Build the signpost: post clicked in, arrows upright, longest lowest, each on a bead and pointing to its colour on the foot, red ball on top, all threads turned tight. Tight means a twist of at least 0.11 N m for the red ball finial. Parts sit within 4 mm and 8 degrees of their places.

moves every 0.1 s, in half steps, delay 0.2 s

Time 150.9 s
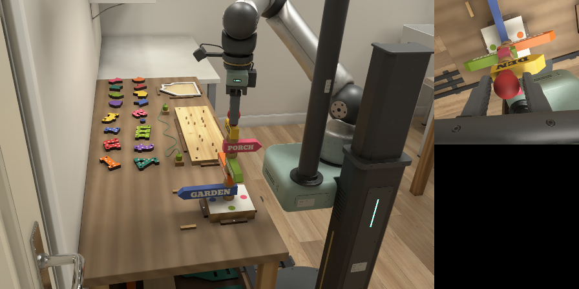C528 R516599474500600500482500598040e538547562

R498502500500420500500
R500500500500462500500
hold
hold
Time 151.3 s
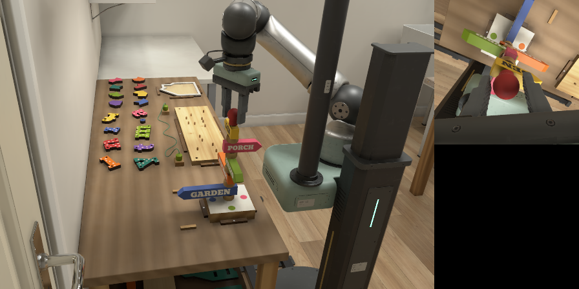C528 R516599474500600500426500567040e530557562

R500500500500502500484
hold
hold
hold
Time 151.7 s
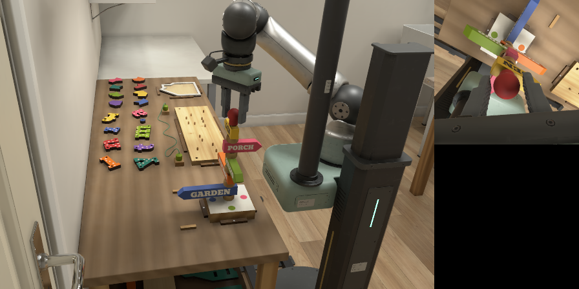C528 R516599474500600500425500566030e530556562

R500500500502524500500
R500500500502566500500e526464499
R500500500500594502490
R500500500500602502500
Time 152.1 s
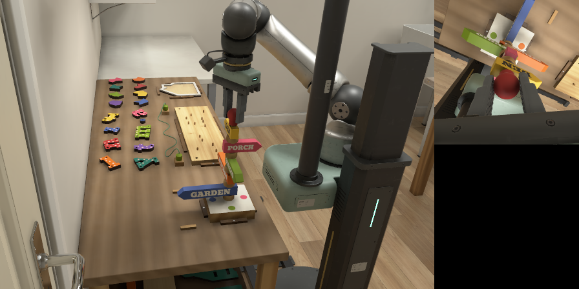C528 R516599474500600500443500582030e533553562

R500500500500604500500e550440492
R500500500500604500500
R500500500502604500500
R500500500502604500500e557442475
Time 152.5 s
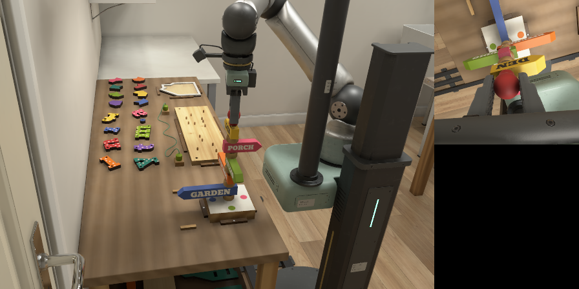C528 R516599474500600500518500598030e544539560

R500500502500604500500
R500500500500604500500
R500500500502604500500
R500500500502604500500e558452453
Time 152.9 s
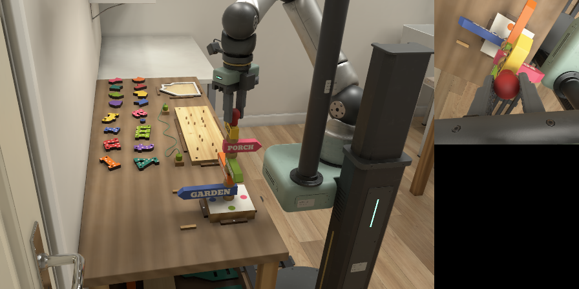C528 R516599474500600500583500555030e558526554

R500500500500602500500
R500500500500602500500
R500500500500604500500
R500500500500604500500
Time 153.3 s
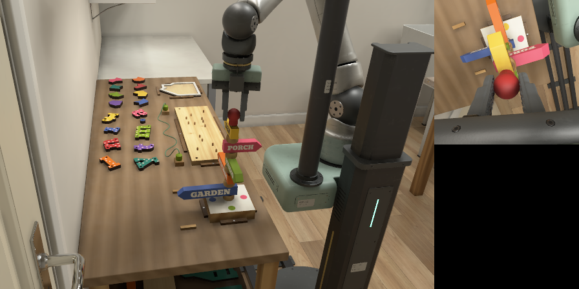C528 R516599474500600500595500469030e571516542

R500500500500604500500
R500500500500602500500
R500498500500602500500
R500498500500604500500
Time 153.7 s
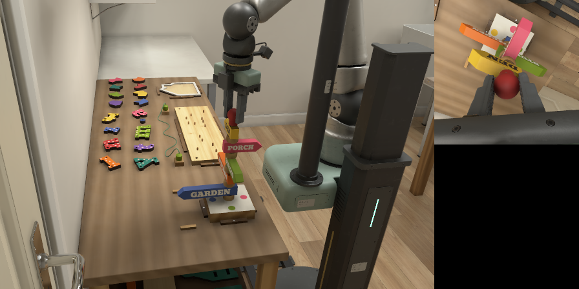C528 R516599474500600500553500415030e584510526

R500500500500604500500
R500500500500602500500
R500500500500602500500
R500500500500604500500
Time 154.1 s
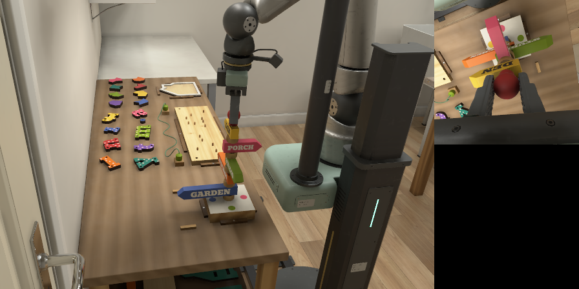C528 R516599474500600500477500403030e590509516

R500500500500604500500
R500500500500604500500
R500500500500604500500
R500500500500604500500
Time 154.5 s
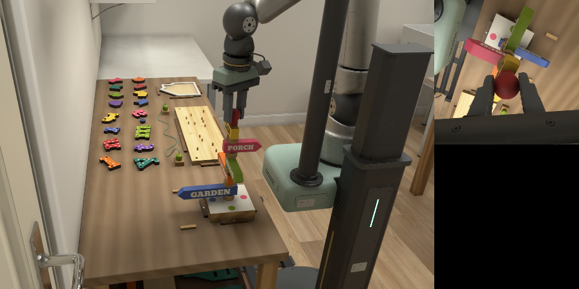C528 R516599474500600500414500449030e590508515

R500500500500580500500
R500500500500538500500
hold
hold
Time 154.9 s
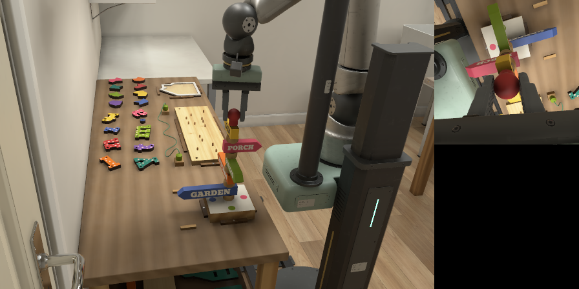C528 R516599474500600500400500503030e590508515

R500500500500500500510
hold
hold
hold
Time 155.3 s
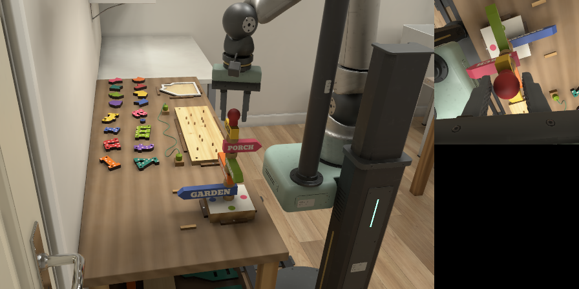C528 R516599474500600500400500503040e590508515

R500500500500492500500
R500500500500456500500
R500500500500416500500
R500500500500398500500
R500500500500396500500e500500502
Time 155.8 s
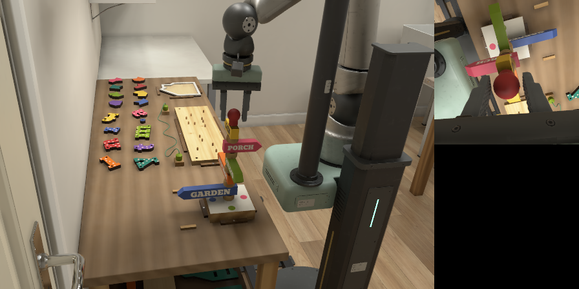C528 R516599474500600500402500480040e590508515

R500500500500396500500
R500500500500396500500
R500500500500396500500
R500500500500396500500e496500506
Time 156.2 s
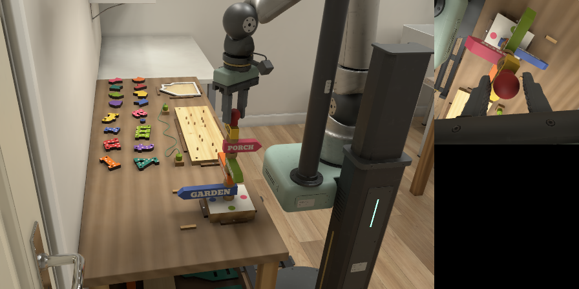C528 R516599474500600500446500416040e590509516

R500500500500396500500
R500500500500396500500
R500500502500396500500
R500500500500396500500
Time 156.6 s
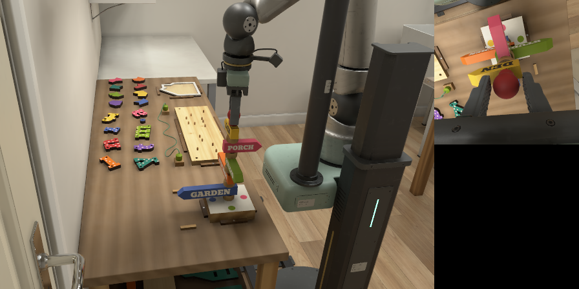C528 R516599474500600500523500403040e588509520

R500500500500396500500
R500500500500398500500
R500500500500398500500
R500500500502396500500
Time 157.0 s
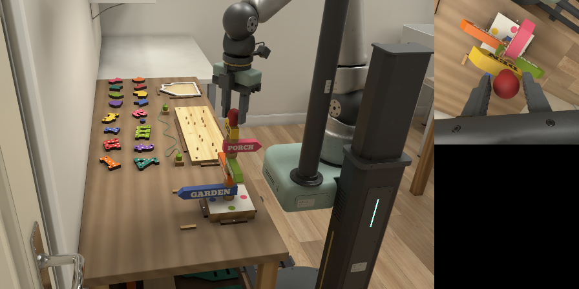C528 R516599474500600500586500449040e577513536

R500500500500396500500
R500500500500398500500
R500500502500396500500
R500500500500396500500
